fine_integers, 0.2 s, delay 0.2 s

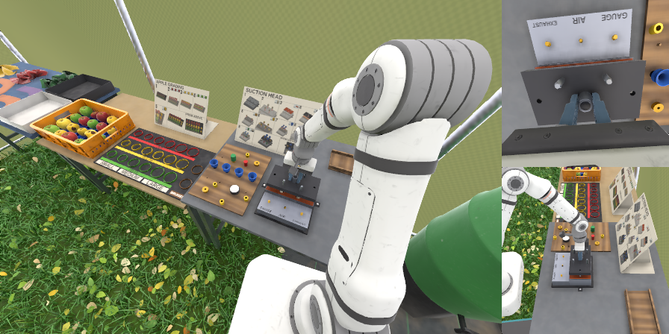R 482 131 127, 0 0 -100, 12 99 0, 23. Base. Camera -2 173 737, 62 19 -77, 29 -96 0
48247,13120,12739,1928,31331,-53,2333,0,0,0

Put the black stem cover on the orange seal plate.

48220,13114,11801,1928,31327,-52,0,1,0,0
